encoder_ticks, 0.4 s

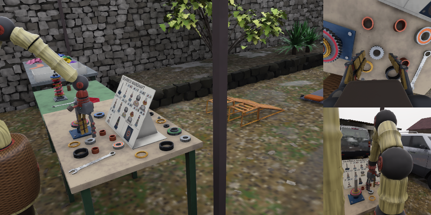R joints 14 4 32 104 0 40 -38, 494 -119 63, -1 0 -100, 40 -92 -1, 77. Torso joints 104. Base. Camera 319 -1499 670, 38 86 -35, 90 -43 -7
2212,2097,2408,3236,2047,2503,1616,77,104,0,0,2048

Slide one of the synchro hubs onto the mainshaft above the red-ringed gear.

2211,2097,2411,3238,2047,2497,1619,77,105,0,0,2048
